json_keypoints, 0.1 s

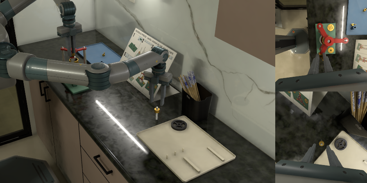R 697 -520 115, 0 1 -100, 50 -87 -1, 47. L 469 -8 225, 0 0 -100, 99 13 0, 16. Base. Camera -241 -1807 1140, 46 72 -52, 85 -53 1
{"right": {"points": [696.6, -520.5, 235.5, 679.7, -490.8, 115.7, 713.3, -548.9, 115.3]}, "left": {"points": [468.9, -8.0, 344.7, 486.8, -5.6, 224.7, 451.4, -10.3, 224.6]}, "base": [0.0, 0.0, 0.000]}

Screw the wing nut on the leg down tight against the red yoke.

{"right": {"points": [696.6, -520.6, 235.2, 679.7, -490.9, 115.4, 713.3, -548.9, 115.0]}, "left": {"points": [469.2, -8.5, 343.8, 477.9, -13.5, 223.8, 460.6, -3.4, 223.8]}, "base": [0.0, 0.1, 0.001]}
